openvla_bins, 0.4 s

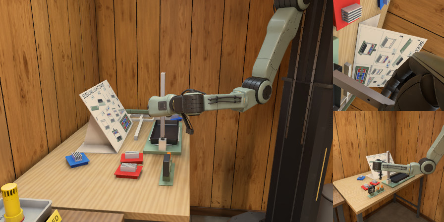R -19 -3 1086, 6 0 100, -100 3 6, 11, tips 19 39 148, 27 69 150, 5 69 149, -16 67 145. Base. Camera 489, 1 -96 -27

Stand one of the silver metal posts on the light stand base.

128 129 129 128 128 128 0 128 128 128 128 128 128 128 128 128 128 128 128 128 128 128
